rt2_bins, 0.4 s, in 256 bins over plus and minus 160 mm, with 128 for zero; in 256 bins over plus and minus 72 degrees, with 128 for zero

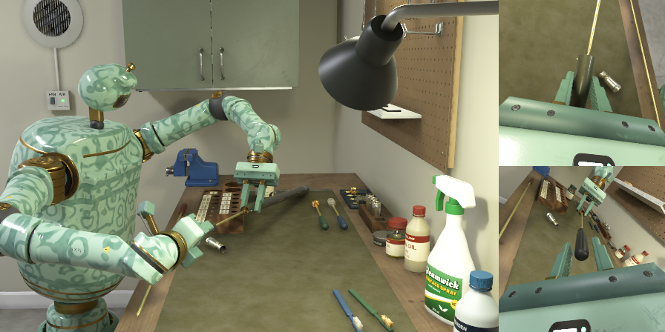R 525 -327 1043, 9 99 -11, 66 3 75, 34. L 550 -22 1013, -3 -63 -78, -100 7 -1, 28. Base. Camera 892 -1304 1397, -25 95 -20, 97 26 -1

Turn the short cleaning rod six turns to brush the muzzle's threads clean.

0 128 128 128 112 46 145 175 128 128 128 128 128 128 255 128 128 128
